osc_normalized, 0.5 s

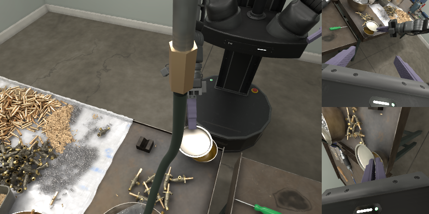R 678 -106 87, 65 28 -70, -64 -28 -71, 5. L 467 185 282, 46 -65 -60, -69 -69 22, 110. Camera 1056 -40 643, -57 -26 -78, -38 93 -3

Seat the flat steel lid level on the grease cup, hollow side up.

[-0.029, 0.156, -0.021, 0.006, -0.014, 0.011, 1.00, 0.001, 0.003, -0.001, 0.000, 0.000, 0.000, -1.00]
